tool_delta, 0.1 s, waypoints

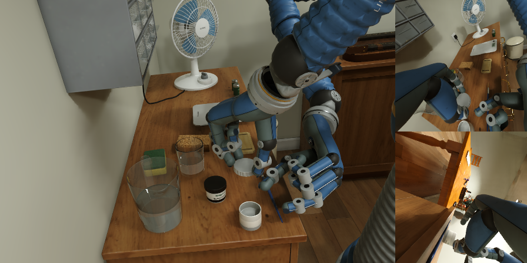R 140 522 584, -87 27 -41, 42 0 -91, 36, tips 26 32 198, 27 118 200, 11 70 120, -19 65 106. L 68 453 629, 0 100 0, 66 0 -75, 47, tips 26 -38 198, 42 -112 200, 11 -111 199, -18 -69 90. Camera 578, -5 50 87, 100 10 0

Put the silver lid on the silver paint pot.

R513499543500500500499t500500500i500499500m500500500r500500500 L468537523500500500485t501488498i499507499m500505498r500501501
